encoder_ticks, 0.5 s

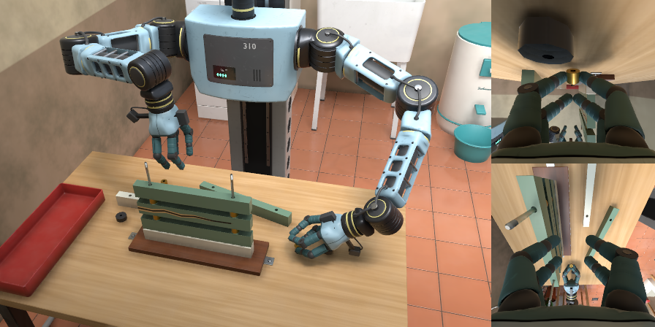R joints 100 30 -86 95 -76 91 67, 464 -51 235, -2 14 -99, -100 0 2, 35, tips 19 -26 131, 19 26 131, -19 26 131, -19 -26 131. L joints 71 64 -100 78 -29 62 -17, 474 238 37, 0 -83 -55, 100 0 0, 13, tips 19 14 131, 19 -15 131, -19 -8 128, -19 8 128. Torso joints 631. Base. Camera 1229 346 839, -77 -23 -60, -26 96 -4
3189,2384,1071,3127,1179,3086,2806,35,19,-26,131,19,26,131,-19,26,131,-19,-26,131,2856,2771,908,2938,1722,2754,1856,13,19,14,131,19,-15,131,-19,-8,128,-19,8,128,631,0,0,2048

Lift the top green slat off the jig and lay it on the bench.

3173,2131,1010,2801,1119,3109,2721,35,19,-26,131,19,27,131,-19,25,131,-19,-26,131,2839,2764,912,2925,1736,2753,1838,0,19,8,129,19,-5,127,-19,-8,128,-19,7,128,631,0,0,2048
